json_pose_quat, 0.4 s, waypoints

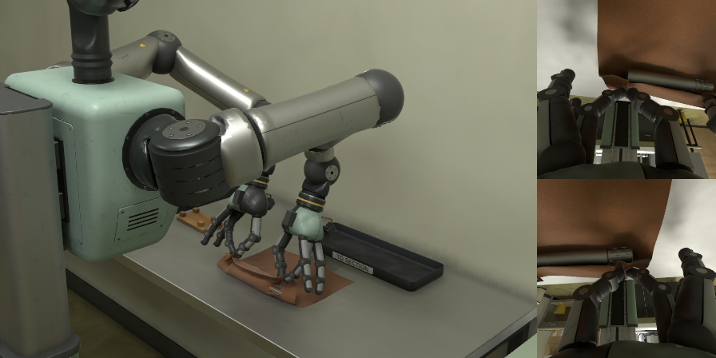R 428 -88 61, -42 1 -91, 0 -100 -1, 0, tips 0 -11 145, 23 78 145, 0 5 147, -23 87 142. L 428 70 63, -41 -6 -91, 13 -99 1, 0, tips 0 9 145, 23 -77 145, 0 -8 147, -23 -77 146. Base. Camera -534 -1041 759, 65 68 -34, 73 -69 1
{"right": {"position": [0.428, -0.088, 0.061], "rotation": [0.003, -0.976, 0.000, 0.217], "gripper": 0.000, "thumb": [0.000, -0.011, 0.145], "index": [0.023, 0.078, 0.145], "middle": [0.000, 0.005, 0.147], "ring": [-0.023, 0.087, 0.142]}, "left": {"position": [0.428, 0.070, 0.063], "rotation": [0.018, 0.975, 0.063, -0.211], "gripper": 0.000, "thumb": [0.000, 0.009, 0.145], "index": [0.023, -0.077, 0.145], "middle": [0.000, -0.008, 0.147], "ring": [-0.023, -0.077, 0.146]}, "base": [0.000, 0.000, 0.000]}

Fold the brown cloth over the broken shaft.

{"right": {"position": [0.448, -0.087, 0.047], "rotation": [0.001, -0.955, 0.001, 0.297], "thumb": [0.000, 0.018, 0.128], "index": [0.023, 0.079, 0.145], "middle": [0.000, -0.034, 0.118], "ring": [-0.023, 0.089, 0.139]}, "left": {"position": [0.449, 0.071, 0.046], "rotation": [0.022, 0.956, 0.063, -0.286], "thumb": [0.000, -0.004, 0.139], "middle": [0.000, 0.012, 0.137], "ring": [-0.023, -0.076, 0.146]}}
